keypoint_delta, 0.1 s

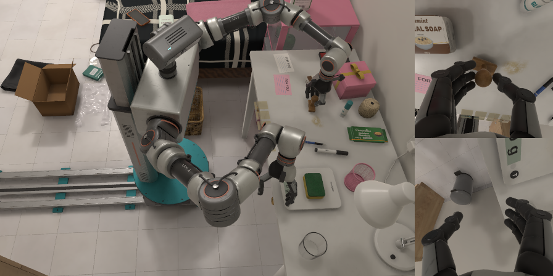R 260 1109 444, -12 89 -45, 97 0 -25, 80, tips 0 -50 145, 23 48 146, 0 48 147, -23 48 146. L 496 1153 912, 0 100 0, 19 0 -98, 31, tips 0 25 145, 23 -23 146, 0 -23 147, -23 -23 146. Base. Camera 1215, 2 85 52, 100 -2 0

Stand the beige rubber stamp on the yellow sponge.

R500500500504500499496500501t500499499i500500500m500500500r500501500 L500500500495500527505500472t500476490i500513496m500513496r500513496 B500500500
